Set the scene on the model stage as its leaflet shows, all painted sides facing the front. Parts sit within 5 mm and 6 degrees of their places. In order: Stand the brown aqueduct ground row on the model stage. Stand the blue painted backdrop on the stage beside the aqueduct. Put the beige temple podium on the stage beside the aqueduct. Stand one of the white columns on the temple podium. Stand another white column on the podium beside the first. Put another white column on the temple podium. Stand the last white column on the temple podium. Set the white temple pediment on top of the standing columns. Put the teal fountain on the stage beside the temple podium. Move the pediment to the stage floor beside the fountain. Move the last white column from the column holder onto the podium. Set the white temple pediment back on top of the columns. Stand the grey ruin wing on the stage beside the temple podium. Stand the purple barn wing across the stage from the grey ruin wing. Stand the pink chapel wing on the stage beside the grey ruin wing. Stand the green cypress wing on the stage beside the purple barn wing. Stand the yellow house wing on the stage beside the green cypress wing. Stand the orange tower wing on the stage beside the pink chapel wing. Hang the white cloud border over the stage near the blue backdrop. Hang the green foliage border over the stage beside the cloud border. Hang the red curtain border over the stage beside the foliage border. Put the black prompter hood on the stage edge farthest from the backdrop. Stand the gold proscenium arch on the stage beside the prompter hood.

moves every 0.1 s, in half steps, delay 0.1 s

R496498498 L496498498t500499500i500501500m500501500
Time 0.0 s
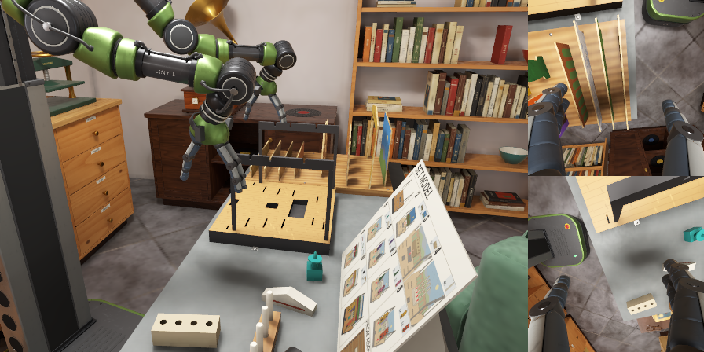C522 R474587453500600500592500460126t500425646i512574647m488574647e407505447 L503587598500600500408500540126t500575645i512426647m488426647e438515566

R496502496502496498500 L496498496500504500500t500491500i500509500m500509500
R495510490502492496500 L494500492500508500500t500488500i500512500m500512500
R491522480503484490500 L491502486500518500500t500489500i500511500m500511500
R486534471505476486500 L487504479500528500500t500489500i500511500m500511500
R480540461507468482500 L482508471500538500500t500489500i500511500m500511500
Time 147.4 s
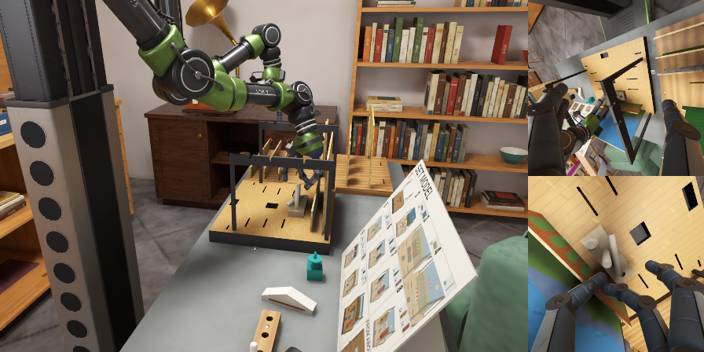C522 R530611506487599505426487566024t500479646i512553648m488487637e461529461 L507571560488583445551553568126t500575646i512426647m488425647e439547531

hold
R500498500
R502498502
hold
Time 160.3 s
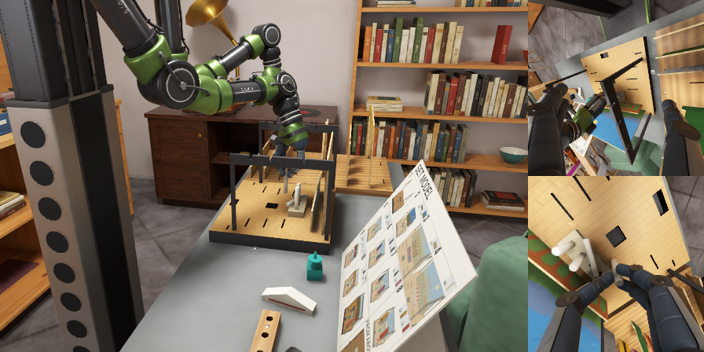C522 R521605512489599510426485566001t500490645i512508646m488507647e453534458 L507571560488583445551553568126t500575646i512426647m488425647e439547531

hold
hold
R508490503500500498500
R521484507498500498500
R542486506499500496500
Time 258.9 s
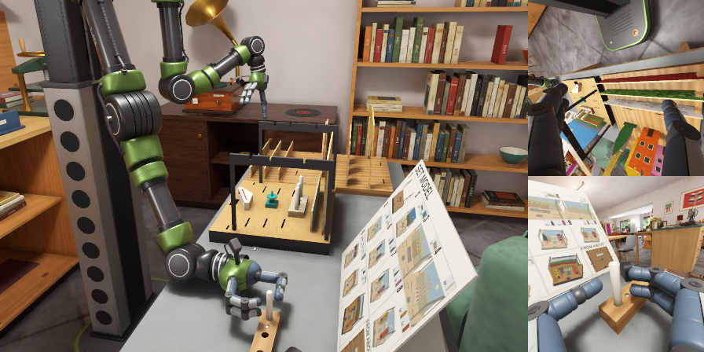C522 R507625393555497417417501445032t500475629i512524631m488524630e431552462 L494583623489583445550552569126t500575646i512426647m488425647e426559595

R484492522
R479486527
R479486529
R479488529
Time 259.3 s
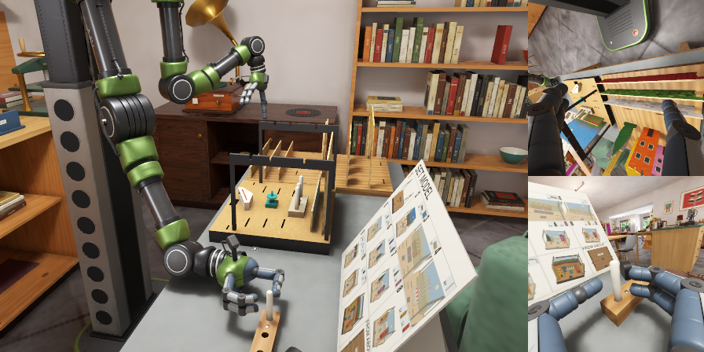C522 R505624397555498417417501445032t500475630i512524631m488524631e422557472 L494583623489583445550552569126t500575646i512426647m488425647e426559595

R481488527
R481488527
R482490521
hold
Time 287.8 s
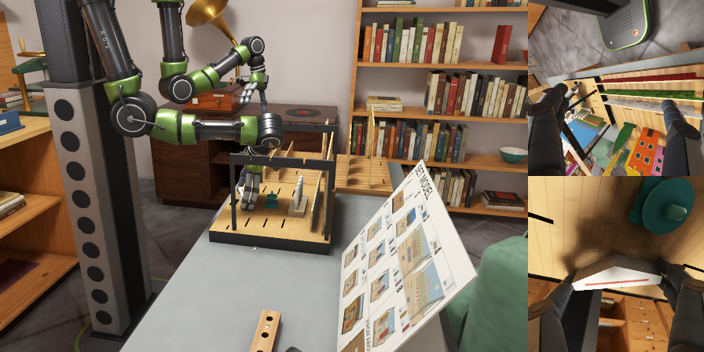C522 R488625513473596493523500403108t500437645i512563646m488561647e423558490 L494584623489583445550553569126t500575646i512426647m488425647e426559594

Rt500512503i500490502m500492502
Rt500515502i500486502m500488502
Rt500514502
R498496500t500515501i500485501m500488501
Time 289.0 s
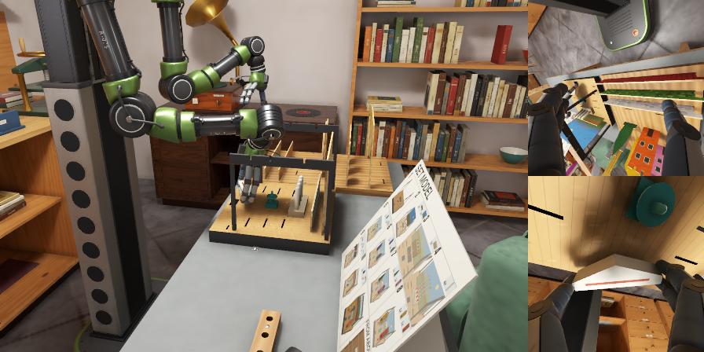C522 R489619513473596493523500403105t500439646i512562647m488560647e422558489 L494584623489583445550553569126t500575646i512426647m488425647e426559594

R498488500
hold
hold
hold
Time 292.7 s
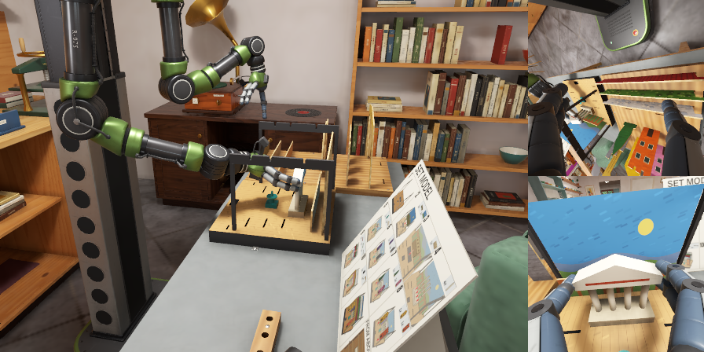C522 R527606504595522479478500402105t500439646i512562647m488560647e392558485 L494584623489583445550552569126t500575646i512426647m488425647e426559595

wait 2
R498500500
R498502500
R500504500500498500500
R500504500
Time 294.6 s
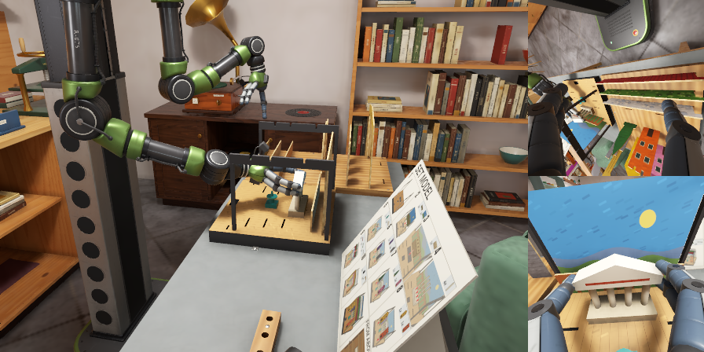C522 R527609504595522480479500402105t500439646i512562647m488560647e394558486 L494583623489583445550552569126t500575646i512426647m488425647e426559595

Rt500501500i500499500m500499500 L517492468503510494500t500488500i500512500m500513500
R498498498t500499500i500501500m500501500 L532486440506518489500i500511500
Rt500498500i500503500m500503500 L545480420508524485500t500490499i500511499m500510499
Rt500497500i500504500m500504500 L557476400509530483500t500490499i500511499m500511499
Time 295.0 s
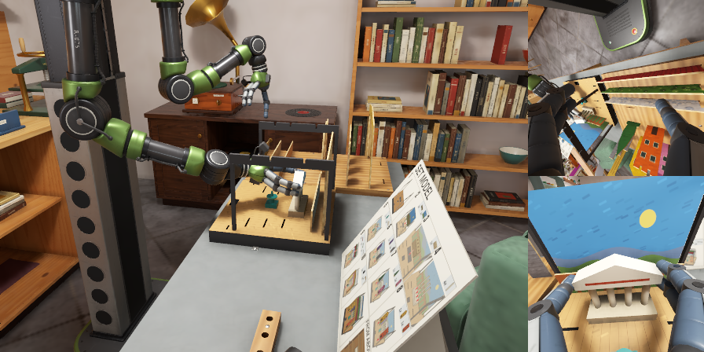C522 R527609504595522480479500402109t500437645i512564646m488561647e394558486 L498582617488584448557549566108t500564646i512438647m488438647e425559594

R498496500t500493500i500507500m500508500 L562472388509532483500t500489500i500511500m500511500
Rt500491501i500508500m500510500 L565472383509536481500t500489500i500512500m500512500
R498494500t500491500m500508500 L568472381509536481500t500488500i500513500m500513500
R498484500 L568472381509536483500t500489500i500512500m500512500
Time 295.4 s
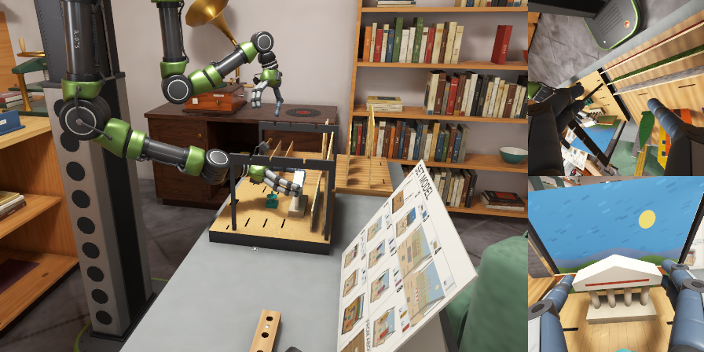C522 R527609504595522480479500402126t500428646i512573646m488572646e394558486 L509578598487589456573539556081t500550646i512452647m488452647e428559596

R498468500 L570470382509536483500t500489500i500512500m500512500
R498446500 L568470379508538485500t500488500i500512500m500512500
R496428499500500502500 L568472381508538485500t500488500i500512500m500512500
R492426497493496505500 L565472385508538487500t500488500i500512500m500512500
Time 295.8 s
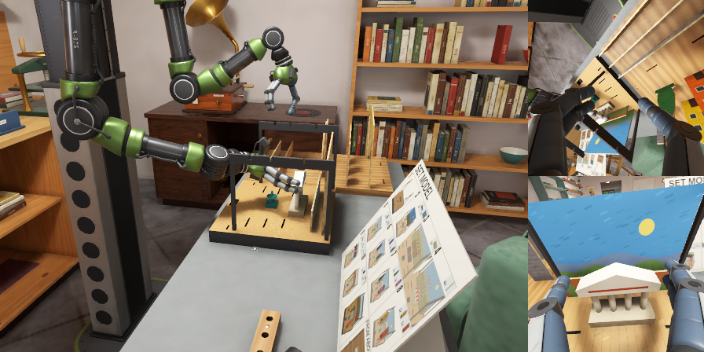C522 R527603504595522480479500402126t500425645i512574646m488574646e391558485 L521574578486592464587529540053t500536646i512467647m488466647e440558595

R487434492484492510500 L562474390508536487500t500488500i500512500m500512500
R478450484473488514500 L562474390508536489500t500495499i500503500m500503500
R471464477467486519500 L564474389508536489500t500498500i500501500m500501500
R464476470464484523500 L565472385508538491500t500496499i500502499m500503499
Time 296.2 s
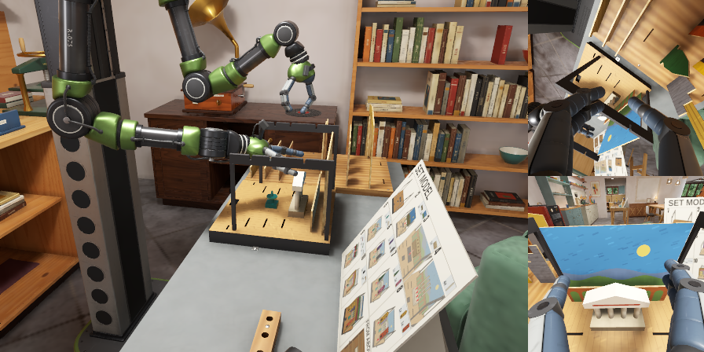C522 R525592503595526482485489402126t500425645i512574646m488574646e385557485 L532570559485595473596521521031t500525645i512477647m488476647e453555589

R461484467462482524500 L565472385508538491500t500485496i500512497m500512497
R459490467462480524500 L560474394508536491500t500496500i500504500m500504500
R458494469462478522500 L551478407507532493500t500492497i500507498m500507498
R460494471462478520500 L540482429505524495500t500505502i500497502m500497502
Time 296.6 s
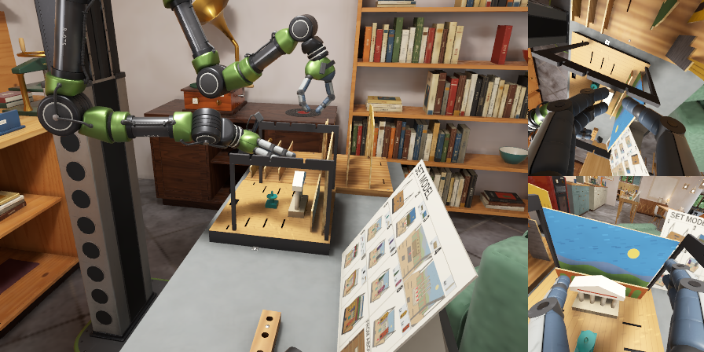C522 R519590497592536486499466406126t500425645i512574646m488574646e380556487 L543565540484597482599516500017t500517644i512483645m488483645e466549579

R460494473462476520500 L528486450503518496500i500497501m500497501
R462494474462476520500 L515490472
R462494474464474521500
R462494474465474519500
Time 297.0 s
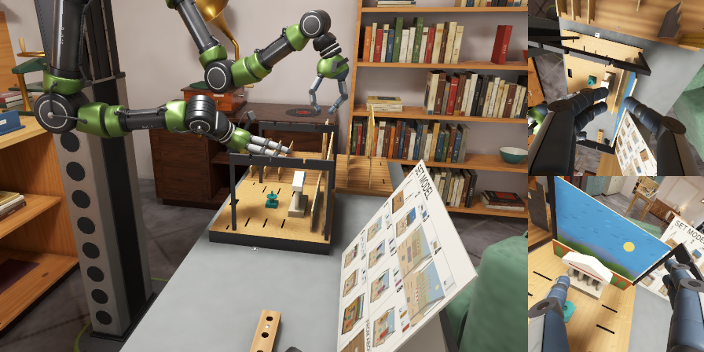C522 R512589492589544490517447417126t500425645i512574646m488574646e379555490 L548563531484598485598515490023t500520645i512481646m488481646e471546575

R462494474465472519500
R462494474465472517500
R463494476467470517500
R463494476467470517500
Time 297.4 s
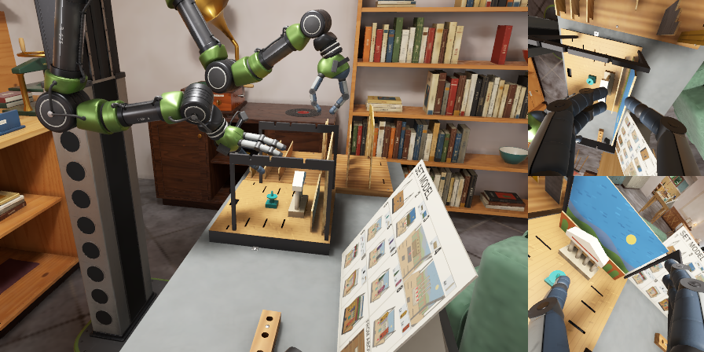C522 R505588488586551495536434434126t500425645i512574646m488574646e379555492 L548563531484598485598514490023t500521645i512480646m488480646e471546575

R463494476467470517500
R463496476467468515500
R463494476467468515500
R463494476468466513500
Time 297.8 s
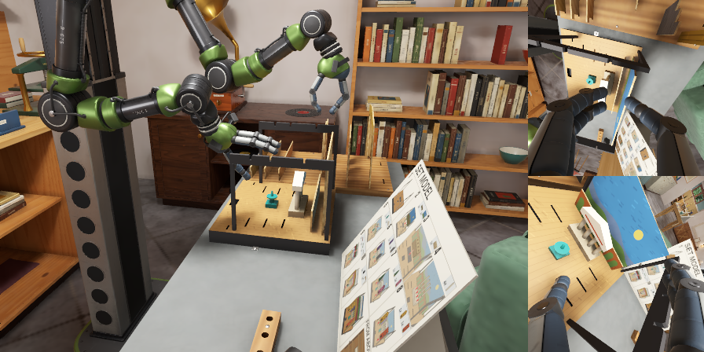C522 R499588484581559500553427456126t500425645i512574646m488574646e380555493 L548563531484598485598514490023t500521645i512480646m488480646e471546575

R466494474468466513500
R468494475470464513500
R470494473470464513500
R472492473472464512500
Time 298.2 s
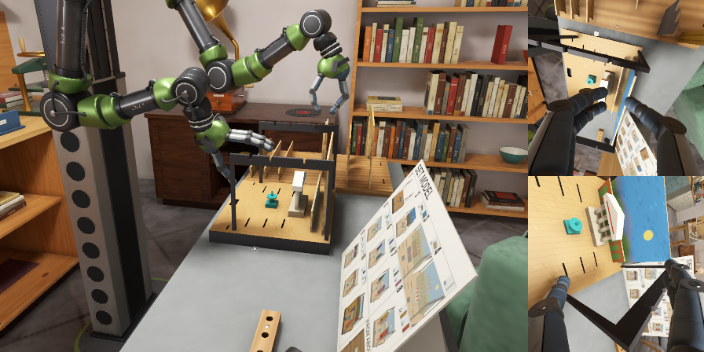C522 R493587479575566505565426483126t500425645i512574646m488574646e381555494 L548563531484598485598514490023t500521645i512480646m488480646e471546575

R472492471472462510500
R476490470474462510500
R479488468474460510500
R483488467474460508500
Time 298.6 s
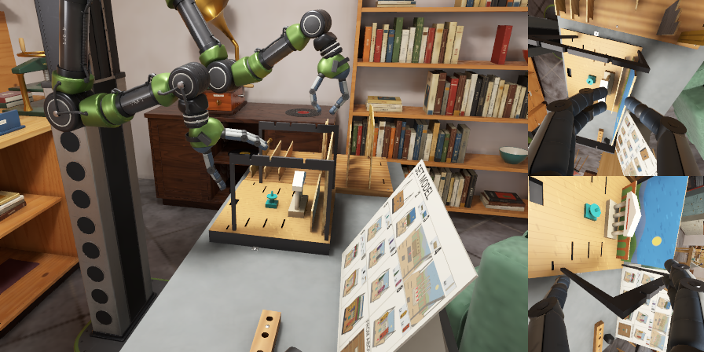C522 R489586474569571511570430510126t500425645i512574646m488574646e383556495 L548563531484598485598514490023t500521645i512480646m488480646e471546575

R483488467476458508500
R485486465477458506500
R486484463479458507500
R484482461481456507500
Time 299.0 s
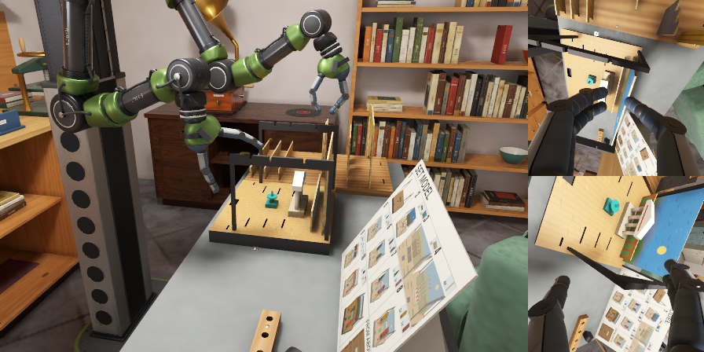C522 R486584468562576517567436537126t500425645i512574646m488574646e387557495 L548563531484598485598514490023t500521645i512480646m488480646e471546575

R482482461483456507500
R480482462485456508500
R478482462487454508500
R474484461489454508500
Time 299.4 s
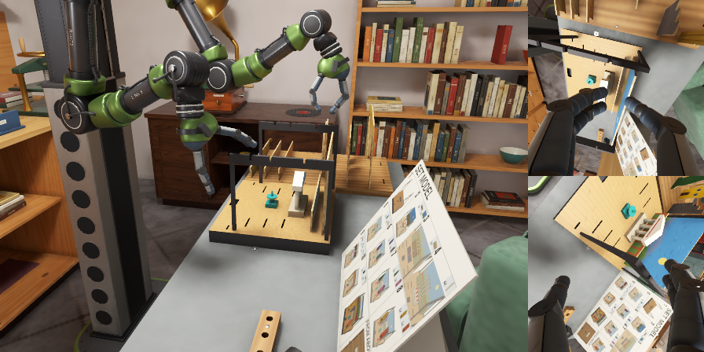C522 R483581462554581525557444560126t500425645i512574646m488574646e392558495 L548563531484598485598514490023t500521645i512480646m488480646e471546575

R468486458491452507500
R464488460493452507500
R460490459495452505500
R456494459497452506500
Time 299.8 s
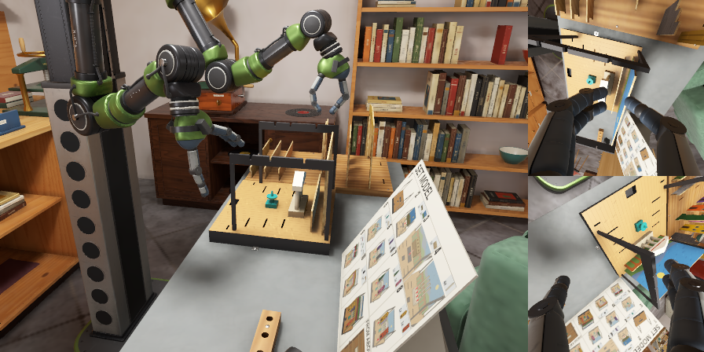C522 R478579455541584535539449577126t500425645i512574646m488574646e397559494 L548563531484598485598514490023t500521645i512480646m488480646e471546575

R452498458497452504500
R450504458500452502500
R448508457500452500500
R446514457502452500500
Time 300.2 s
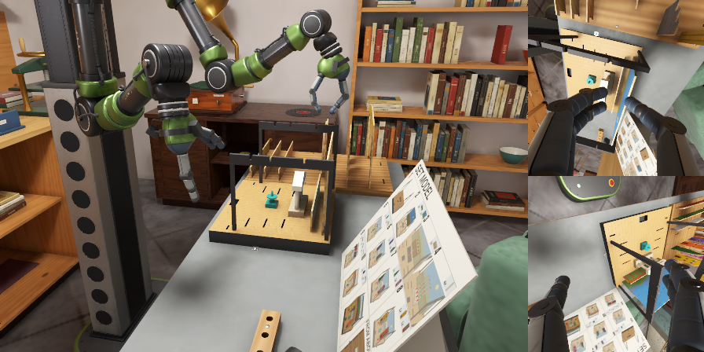C522 R469579448529585544517450585126t500425645i512574646m488574646e401559493 L548563531484598485598514490023t500521645i512480646m488480646e471546575

R446516457502452498500
R447516461502456498500
R455514466503462496500
R464510474503470496500
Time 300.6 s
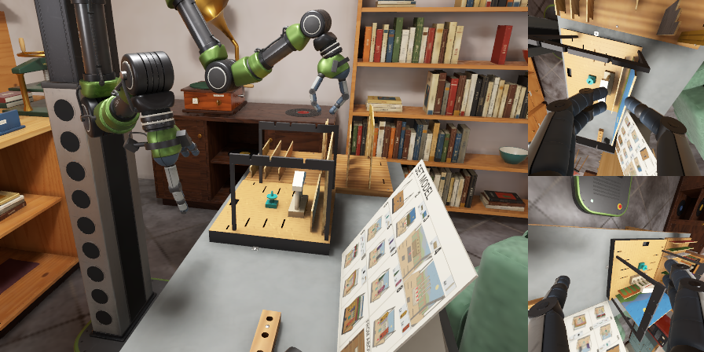C522 R460582440516584552492448585126t500425645i512574646m488574646e404559491 L548563531484598485598514490023t500521645i512480646m488480646e471546575

R475506482503480496500
R483502491502488498500
hold
R496500501
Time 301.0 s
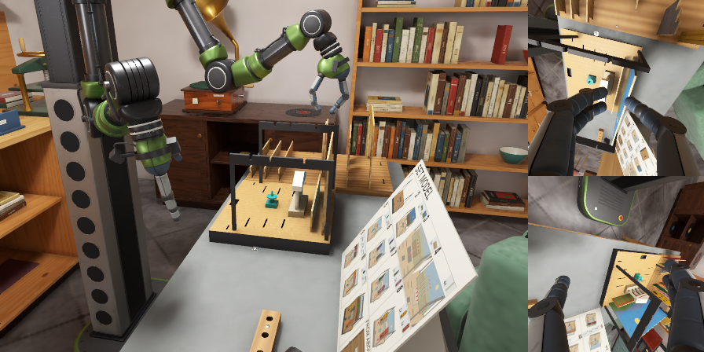C522 R456583437511583555481447583126t500425645i512574646m488574646e405559490 L548563531484598485598514490023t500521645i512480646m488480646e471546575

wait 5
R499498504
hold
hold
R497498504
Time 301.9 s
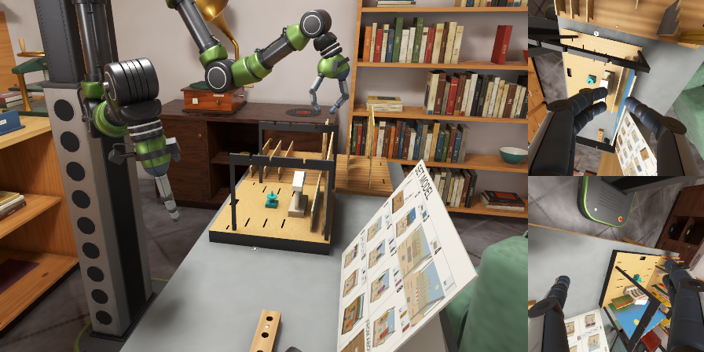C522 R456583437511583555481447583126t500425645i512574646m488574646e405559490 L548563531484598485598514490023t500521645i512480646m488480646e471546575

hold
hold
B501502500
B503510500
B507524499
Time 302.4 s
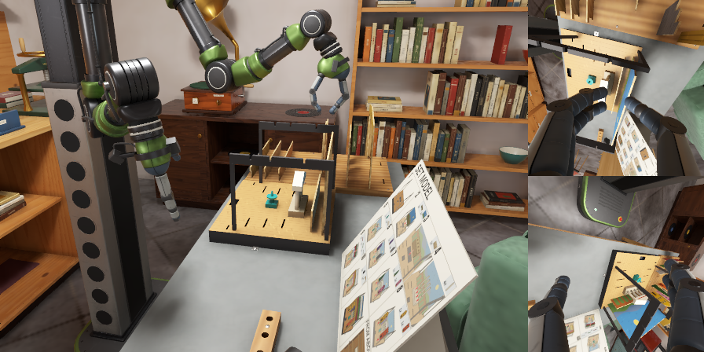C522 R456583438511582556481447583126t500425645i512574646m488574646e406559491 L549563532484598485599514490023t500521645i512480646m488480646e472546576

B512539499
B515550499
B517557499
B518559498
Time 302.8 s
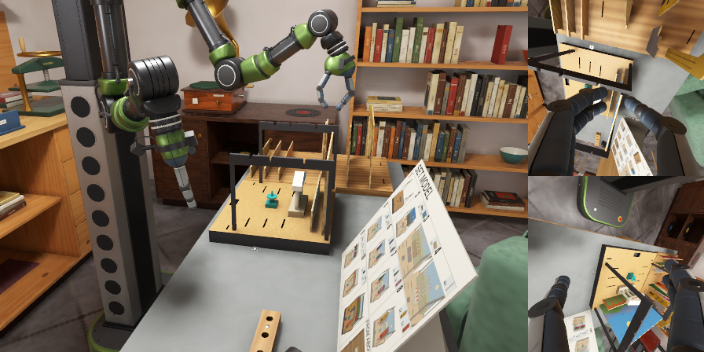C522 R466583456511583555481447583126t500425645i512574646m488574646e414559509 L559563550484598485598514490023t500521645i512480646m488480646e481546593

B517555498
B514545499
B510532499
B505517499
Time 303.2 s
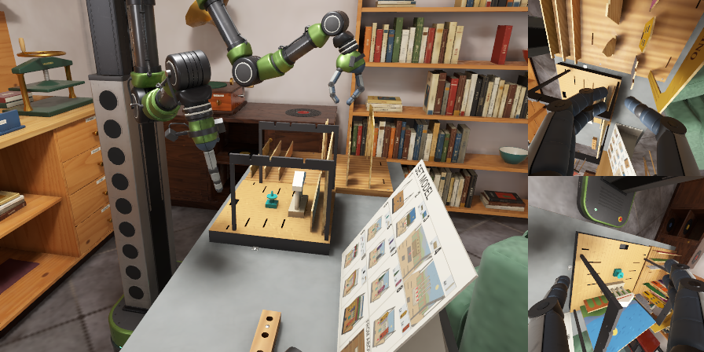C522 R475583474511583555482448583126t500425645i512574646m488574646e424559526 L569563567484597484598514489023t500521645i512480646m488480646e491546611

hold
hold
hold
hold
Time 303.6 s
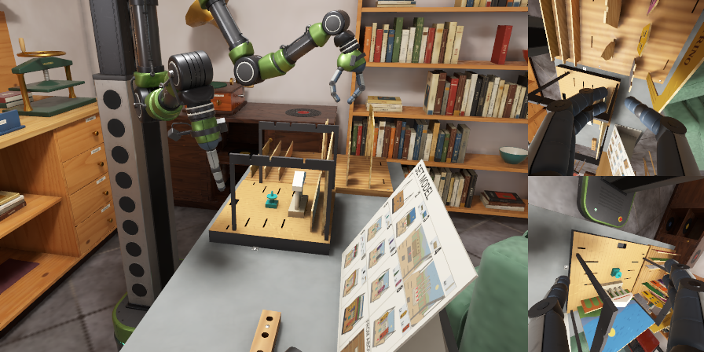C522 R475583474511583555482447583126t500425645i512574646m488574646e425559527 L568563566484598485598514489023t500521645i512480646m488480646e491546612

hold
hold
hold
hold
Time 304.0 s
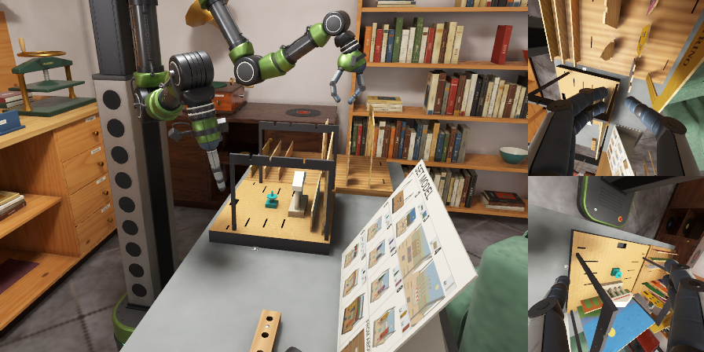C522 R476583475511583555482447583126t500425645i512574646m488574646e425559527 L569563568484598485598514489023t500521645i512480646m488480646e491546612

hold
hold
hold
hold
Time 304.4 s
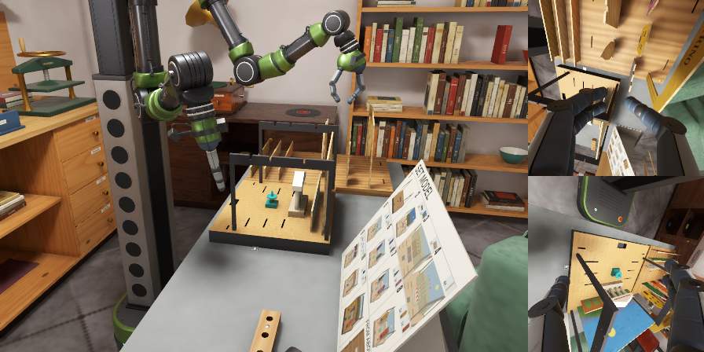C522 R475583474511583555482447583126t500425645i512574646m488574646e425559527 L568563567484598485598514489023t500521645i512480646m488480646e491546612

L503514496500502500500
L506532487500504500500
L510560473502508500500
L516584462502510498500
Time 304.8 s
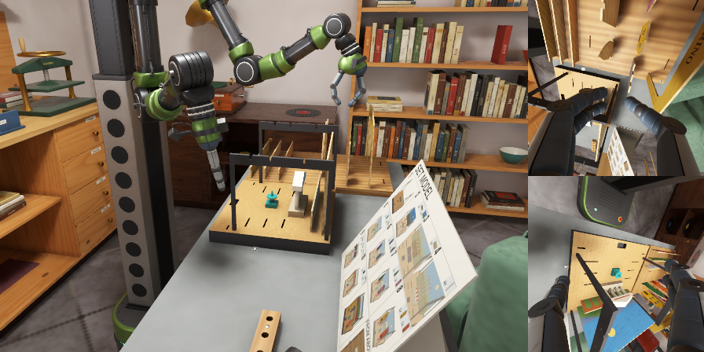C522 R475583474511583555482447583126t500425645i512574646m488574646e425559527 L570568565484598486598515487023t500521645i512480646m488480646e491546611

L521604457502514498500
L521612457502514498500
L515608468500512498500
L509598479500508498500
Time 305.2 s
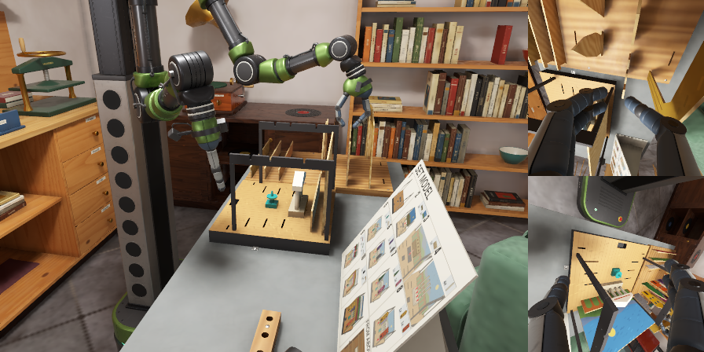C522 R475583474511583555482447583126t500425645i512574646m488574646e425559527 L573586558483598489597515480024t500521645i512480646m488480646e492545609

L503586490
L498576498
L498562502
L497546504
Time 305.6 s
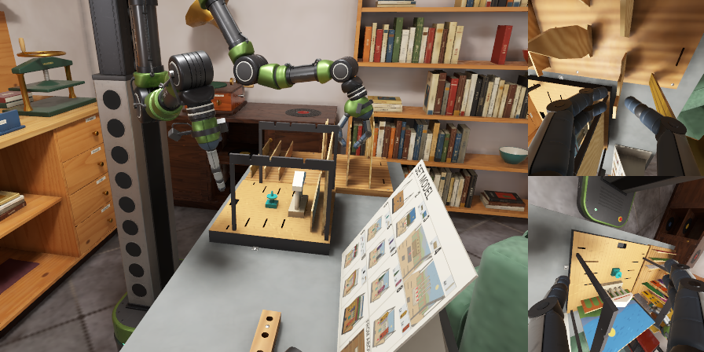C522 R475583474511583555482447583126t500425645i512574646m488574646e425559527 L574600556483598489596515478024t500521645i512480646m488480646e491546609

L498526502
hold
L498502502
hold
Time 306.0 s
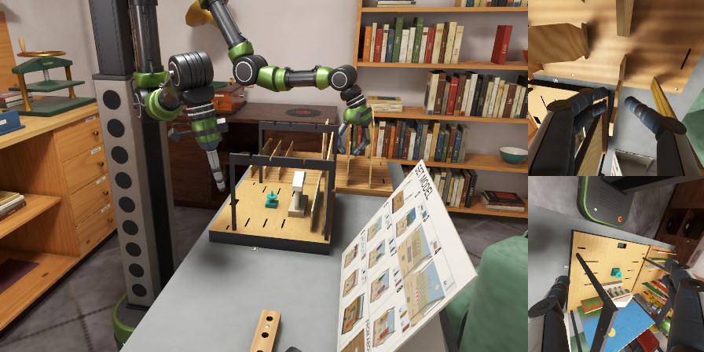C522 R475583474511583555482447583126t500425645i512574646m488574646e425559527 L574604556483598489597514478024t500521645i512480646m488480646e491546609

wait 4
L498496502
hold
hold
hold
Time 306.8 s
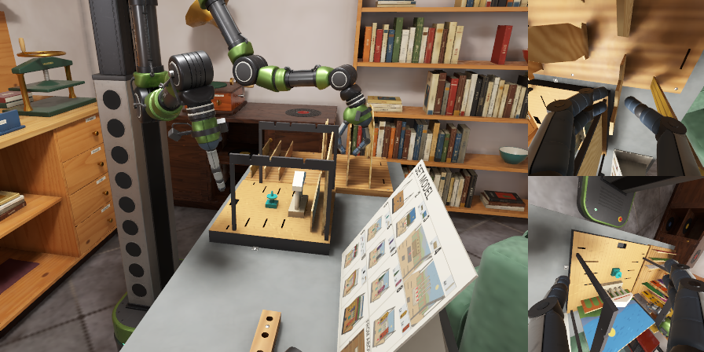C522 R475583474511583555482447583126t500425645i512574646m488574646e425559527 L574603556483598489597514478024t500521645i512480646m488480646e491546609

Lt500496500i500504500m500504500
Lt500495500m500505500
Lt500495500i500505500
Lt500495500i500505500m500505500
Lt500495500i500505500m500505500
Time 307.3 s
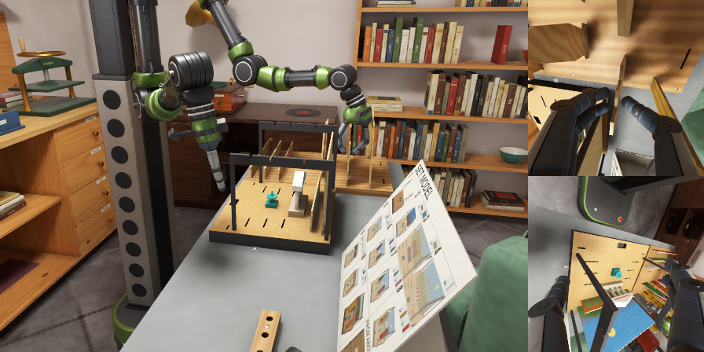C522 R475583474511583555482447583126t500425645i512574646m488574646e425559527 L574603556483598489597514478013t500515645i512485646m488485646e491546609

Lt500495500i500505500m500505500
Lt500495500i500505500m500505500
Lt500495500i500505500m500505500
Lt500495500i500505500m500505500
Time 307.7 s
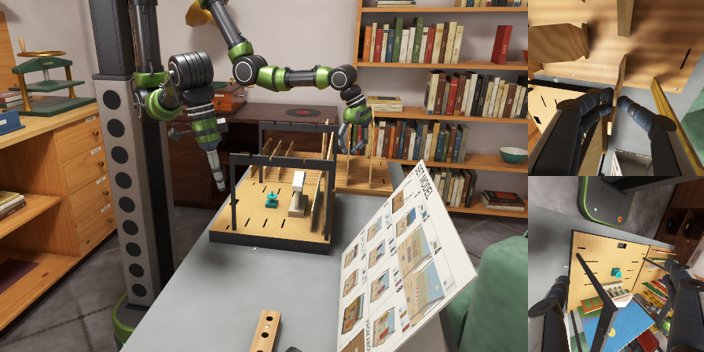C522 R475583474511583555482447583126t500425645i512574646m488574646e425559527 L574603556483598489597514478002t500510646i512490647m488490647e491546609

Lt500499500i500501500m500501500
Lt500490494i500508496m500508496
Lt500479488i500516492m500516492
L500498502t500473482i500522488m500522488
L500484502t500474484
L498468502
